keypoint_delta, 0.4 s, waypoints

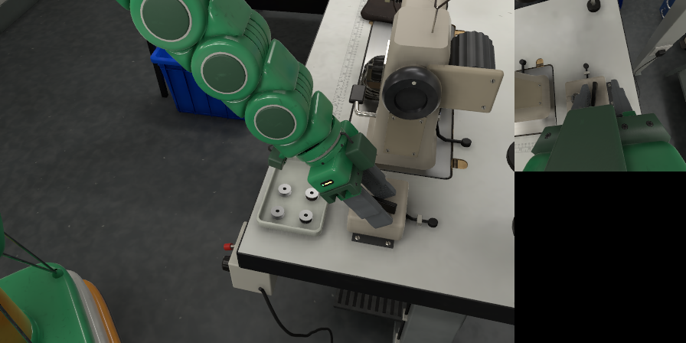R 133 533 426, 62 77 -17, -27 1 -96, 40. Camera 1360, -5 73 68, 100 7 0

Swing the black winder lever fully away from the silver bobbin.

R490501490498501495501500504
